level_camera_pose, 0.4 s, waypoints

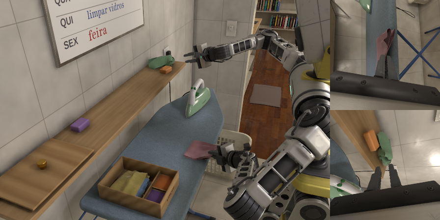R 103 457 1307, -69 34 64, -25 -94 23, 20. L 187 750 918, -51 41 76, 23 91 -34, 3. Base. Camera 1653, -1 50 87, 100 2 0
R526614577431534564475406523020 L547687479449541576523591466003 B500500500

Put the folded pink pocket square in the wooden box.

L544677478451549572528587460004
